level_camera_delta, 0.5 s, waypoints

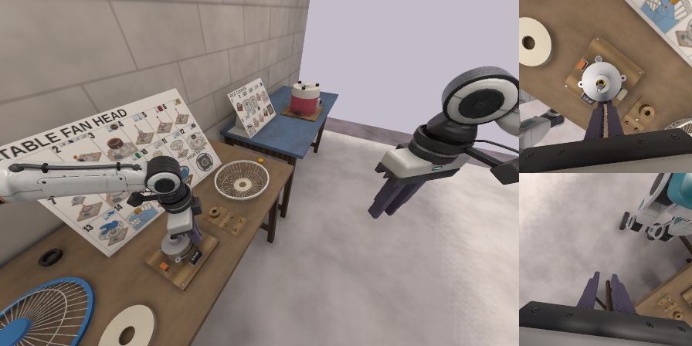R 288 341 238, 0 100 0, -98 0 -21, 28. L -192 500 253, 0 100 0, -29 0 96, 8. Base. Camera 569, 0 68 73, 100 0 0

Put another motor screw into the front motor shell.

R500500500500500500500 L500500501500500500515
